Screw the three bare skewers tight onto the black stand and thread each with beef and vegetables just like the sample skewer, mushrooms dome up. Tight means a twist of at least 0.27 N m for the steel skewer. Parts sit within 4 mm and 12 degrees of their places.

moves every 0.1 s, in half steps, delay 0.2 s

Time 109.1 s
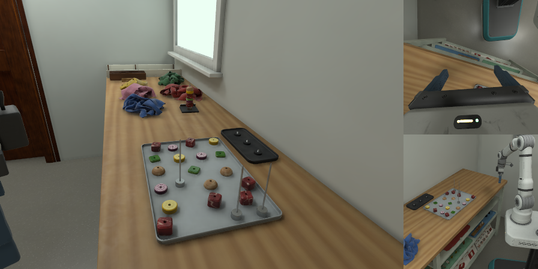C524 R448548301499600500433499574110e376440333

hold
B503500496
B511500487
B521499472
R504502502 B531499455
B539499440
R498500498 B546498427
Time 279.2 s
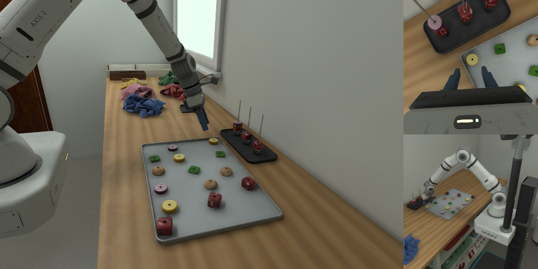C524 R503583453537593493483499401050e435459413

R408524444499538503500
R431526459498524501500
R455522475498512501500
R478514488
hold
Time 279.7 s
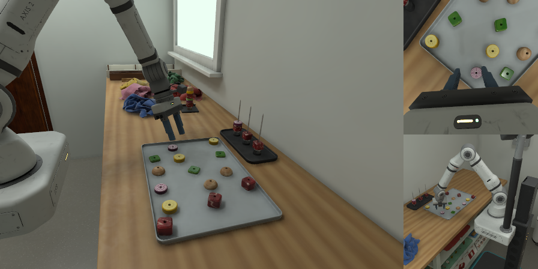C524 R481588440533593481452499413050e428455413

hold
hold
hold
R500518500
R500534500
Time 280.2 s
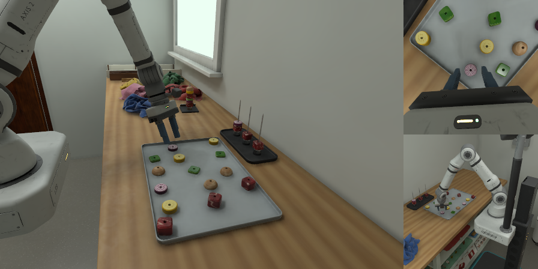C524 R479589439532593480451498413050e428455413

R500538500
R500530500
R499516498
hold
R500500500
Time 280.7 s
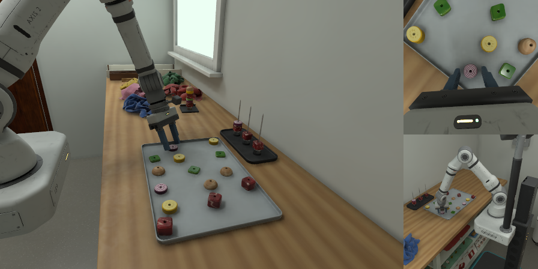C524 R479596439532593480451498413050e432460417

R500500500500500500480
hold
hold
hold
hold
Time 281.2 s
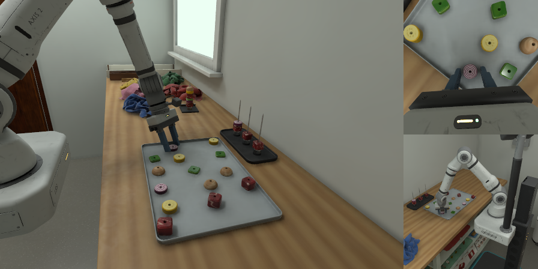C524 R479597439532593480451498413037e432460417

hold
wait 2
R503480501
R508458503500498500500
R529436508500490500500
R553424513500480500500
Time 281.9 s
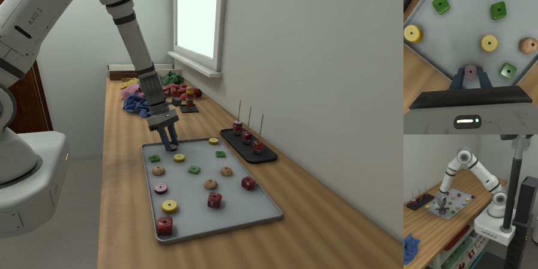C524 R479595439532593480451498413033e431459417

R573422516500474500500
R581426519500472500500
R584430520499470498500
R584430520499468498500
R586430519500468500500
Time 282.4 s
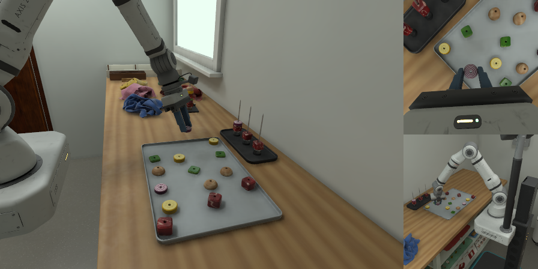C524 R493577442534593486467498406033e429453407

R586430521500470500500
R591440521500468500500
R596452524499464498500
R600468524501462497500
R603482525502462499500
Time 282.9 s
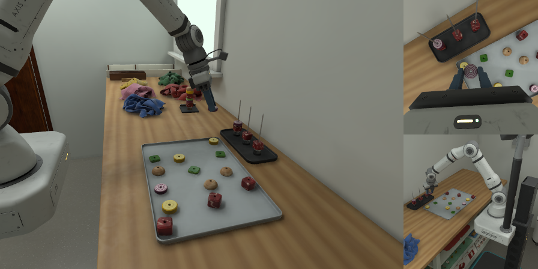C524 R518558448537593497497498400033e436454402

R601492526500462500500
R593500522499464498500
R570504517501472497500
R546502512502482499500
R522498506
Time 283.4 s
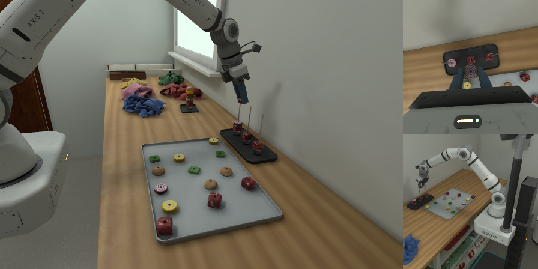C524 R543555454536593509530498404033e450465404

hold
R500500500499500498500
hold
hold
hold
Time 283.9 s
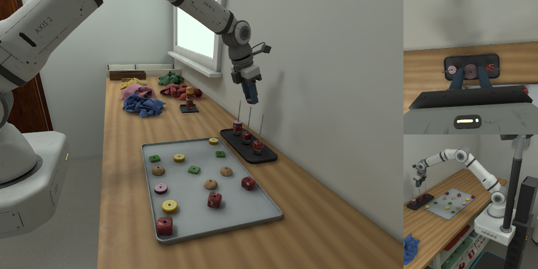C524 R548556455535593512535499406033e452467405

R498510496
R498524496
R500540496
R501552497
R500566500
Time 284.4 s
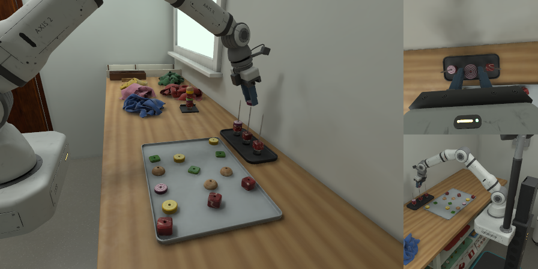C524 R548559455535593512535498406033e453468405

R500576500
R499580498
R499574498
R499556498
R499538498
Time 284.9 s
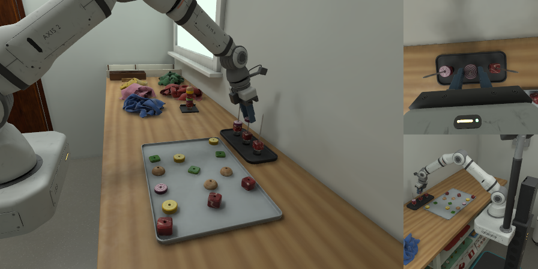C524 R548577455535593512535498406033e458475408

R499518498
R499506498500500500517
hold
hold
hold
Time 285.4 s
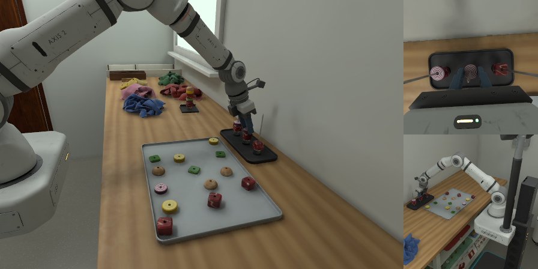C524 R548584455536593512535499406035e460478409

hold
hold
hold
hold
R483492494
R461486484500504500500
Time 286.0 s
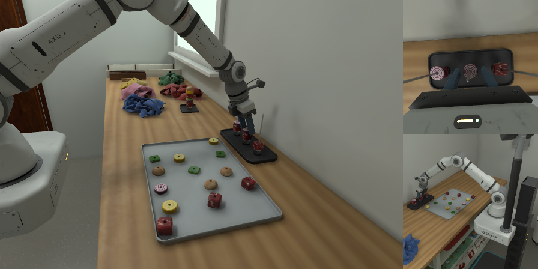C524 R548584455536593512535498406050e460478409

R440480464500524500500
R428484445500548500500
R430492434501570502500
R438500428501582502500
R446504425500588500500
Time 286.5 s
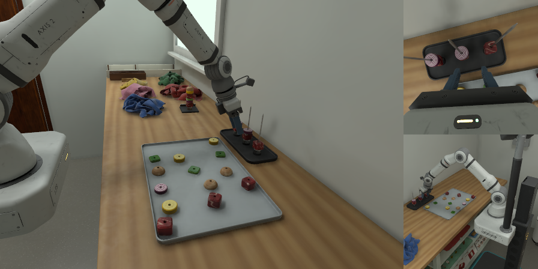C524 R533581444537593501505499400050e451466406

R446506425498590501500
R442504426498590501500
R440506427498588501500
R441504429498588501500
R441504429500588500500
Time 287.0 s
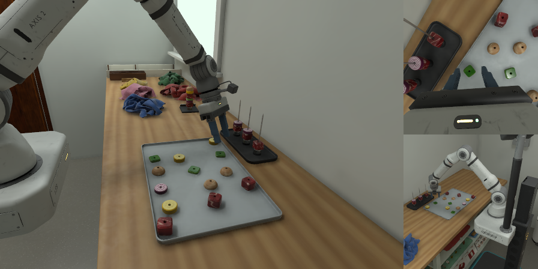C524 R520582427529593477439499421050e447462405

R439504430500590500500
R440504432501590502500
R439504434499588503500
R439504434499588503500
R439504436498588501500
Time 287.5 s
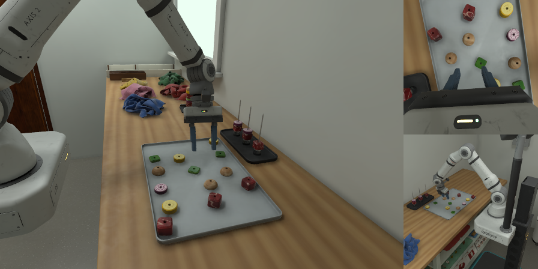C524 R503583408501593463400499495050e447460399

R439504436500588500500
R438506437500588500500
R438508437501586502500
R438514437501578502500
R440520438500568500500
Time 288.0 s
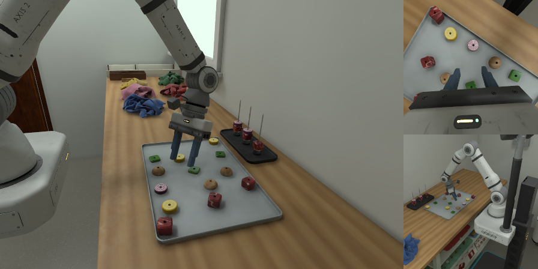C524 R486584391474593473427499568050e447456388

R454520450500544500500
R471518466500520500500
R487512484
hold
hold
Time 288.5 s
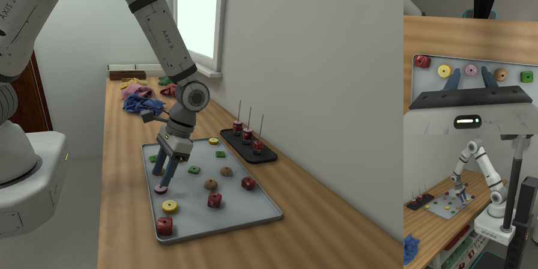C524 R476589380466593483454499589050e448455380

hold
hold
R500518500
R500534500
R500538500
R501528502
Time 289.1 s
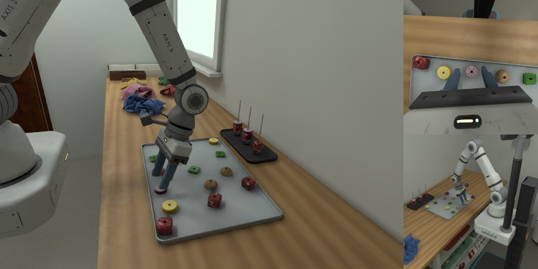C524 R476592380466593483454499589050e450457381

R500514500
R500506500
hold
R500500500500500500480
hold
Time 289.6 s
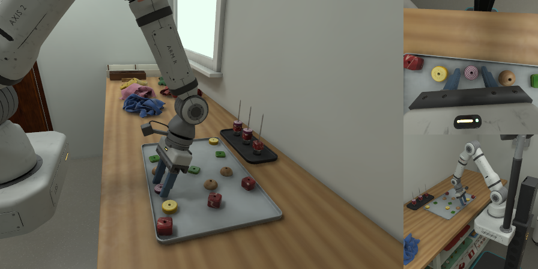C524 R476596380466593483454499589050e453459381

hold
hold
hold
hold
hold
hold
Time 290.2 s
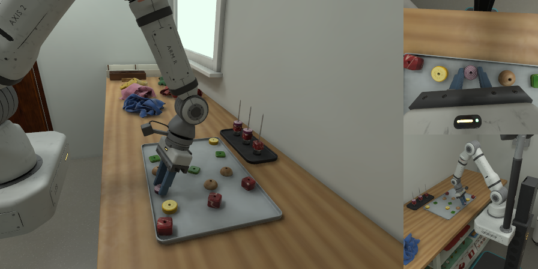C524 R476596380466593483454499589032e453459381

R503478501500498500500
R509456505500490500500
R532442519500466500500
R555442534500440500500
R569448543498426501500
R571454547498422501500
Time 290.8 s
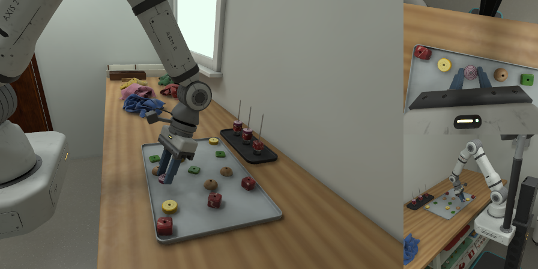C524 R483586384471593476435499576032e448455384

R573458546500420500500
R573460548500420500500
R573460548500420500500
R574460550500420500500
R577460551500420500500
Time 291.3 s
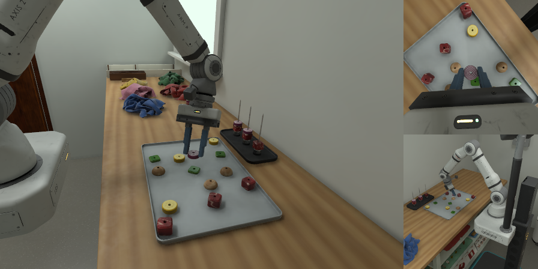C524 R502575396493593463401498514032e444455391

R575460552499420498500
R575460552499422498500
R574458554500422500500
R574460554500420500500
R572462555502420499500
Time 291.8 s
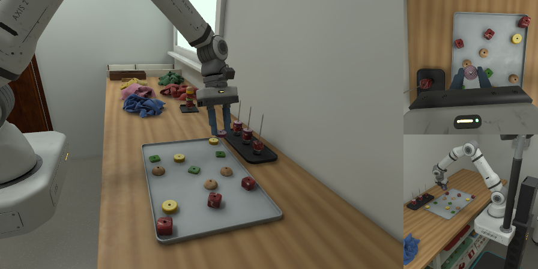C524 R519565408517593466412498452032e443455394

R572464555502420499500
R572470555500420500500
R571478558499420498500
R569486558502420499500
R566492555502424499500
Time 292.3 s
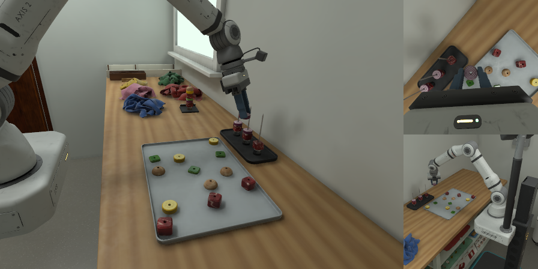C524 R540556424535593488473498404032e446457395

R561498549500428500500
R546500539500444500500
R528502527502464499500
R512500513502482499500
R503500503
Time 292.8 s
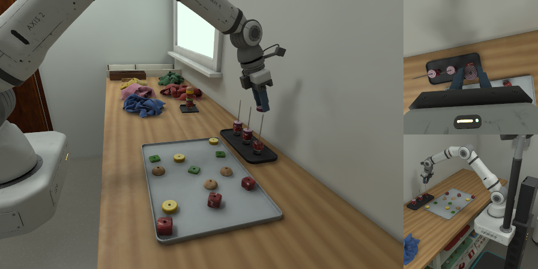C524 R554556436536593509527498404032e454465396

R500500500
hold
hold
R502510499
R504524498
R504540498
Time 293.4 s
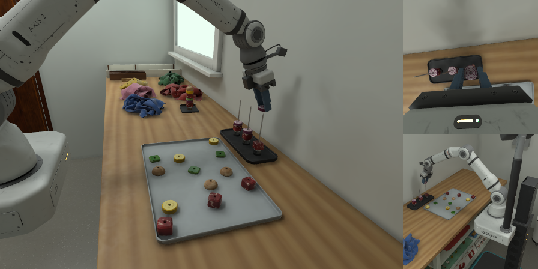C524 R554556436536593510530499405032e455465396

R502550499
R500564500
R500578500
R500580500
R499574498
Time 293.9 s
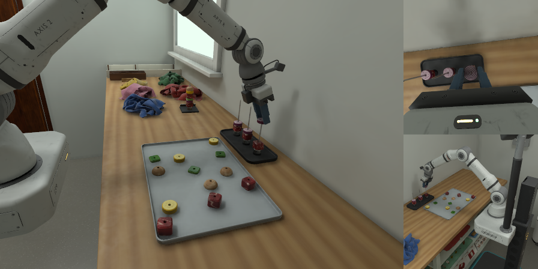C524 R555571436536593510530499405032e459471398

R499556498
R500538500
R500520500
R499506498500500500518
hold
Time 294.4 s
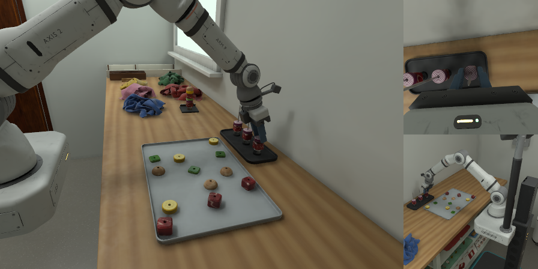C524 R555584436536593510530499405032e463476400

hold
hold
hold
hold
R483492496
R461486488499502498500
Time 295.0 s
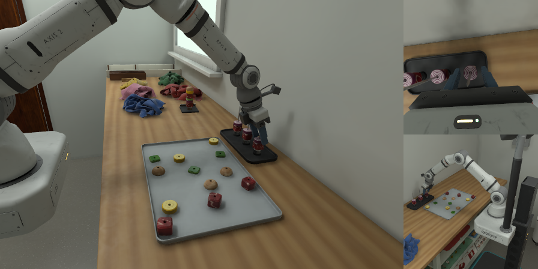C524 R555584436536593510530499404050e463477400

R434482475499512498500
R413486462500522500497
R405494452501530502500
R404504444501538502500
R405510442500542500500
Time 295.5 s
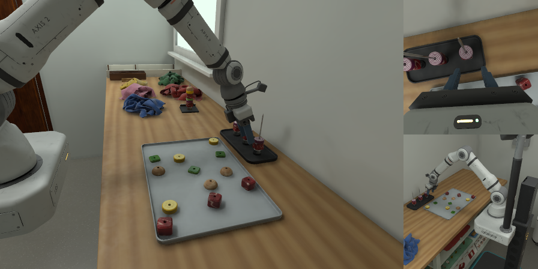C524 R540581430537593506519499402047e456467398

R405512442500542500500
R405512442499542503500
R405514442499540503500
R411520446498534501500
R419524451500526500500
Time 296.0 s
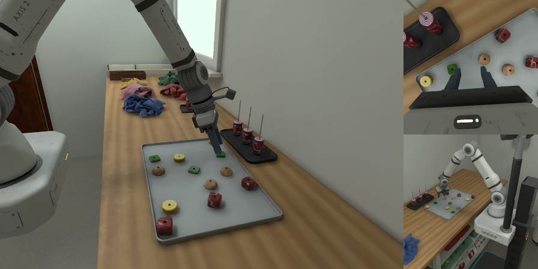C524 R515583415537593493483499401047e444456394

R440524464500518500500
R461520479
R481512490
hold
hold
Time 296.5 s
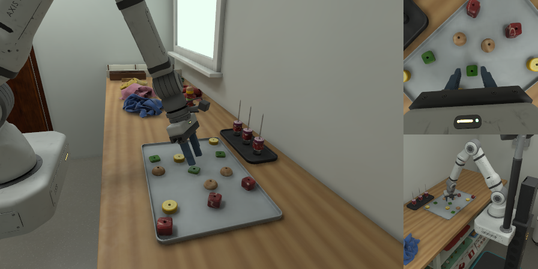C524 R499589406535593487467499406047e439452393

hold
hold
R500518500
R500536500
R502540499
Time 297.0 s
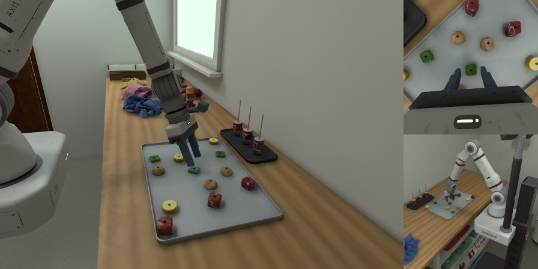C524 R499590406535593487467499406047e440453394

R500530500500498500500
R497516499
hold
hold
R500500500500500500483
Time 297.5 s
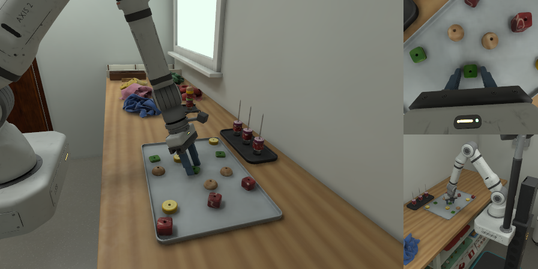C524 R499597405535593487468499405047e445457396

hold
hold
hold
hold
hold
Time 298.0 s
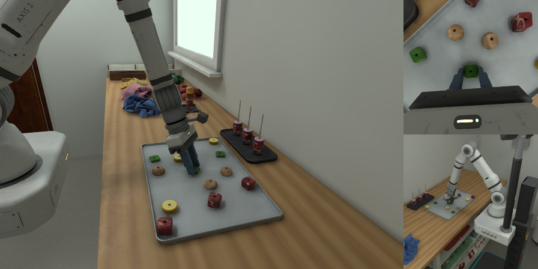C524 R499597406535593487468499405032e445457396

R500498500500500500497
hold
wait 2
R503478501
R506456509500498500500
R520436533500490500500
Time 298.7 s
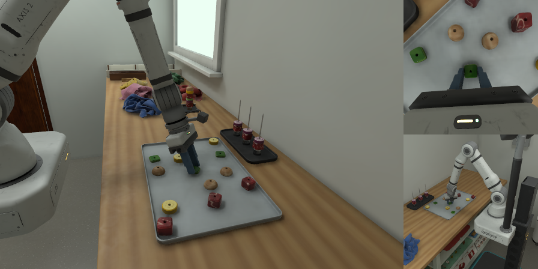C524 R499596406535593487468498405032e445457396

R535428559500482500500
R550430579500478500500
R552434585500476500500
R553438587500474500500
R553438587500474500500
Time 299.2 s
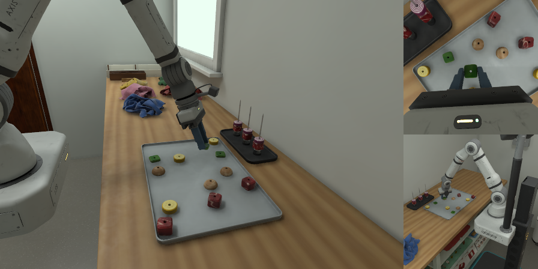C524 R507580418537593491480499402032e437451395

R553438587500474500500
R553438587500474500500
R553440588500474500500
R554446590500474500500
R557458593502474499500
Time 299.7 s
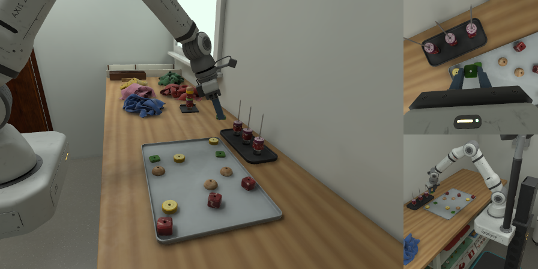C524 R521564441537593499503498400032e437453399

R559470597502472499500
R559484597500472500500
R554496590500474500500
R541502570502480499500
R527502545502486499500
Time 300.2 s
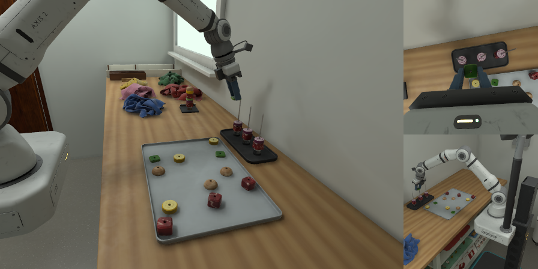C524 R536555466536593508527498404032e445463408

R514500523
R503500507
R500498500501500497500
hold
hold
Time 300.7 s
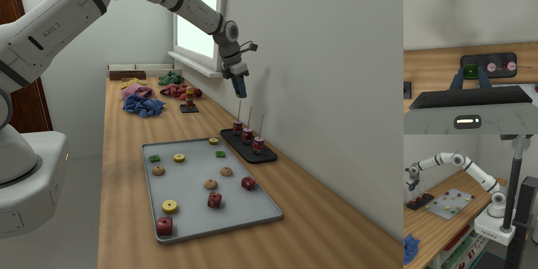C524 R541556474535593512535499406032e450471414

R500500500
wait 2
R499510498
R497522497
R497534497
R499542498
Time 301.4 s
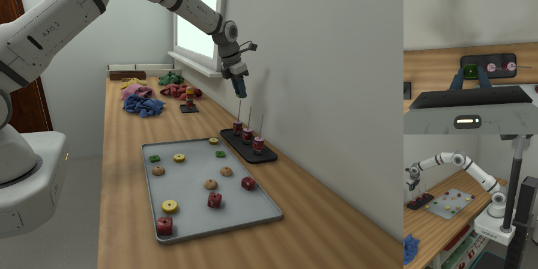C524 R541557474536593512535499406032e450471414

R499558498
R499570498
R499574498
R500568500
R500550500
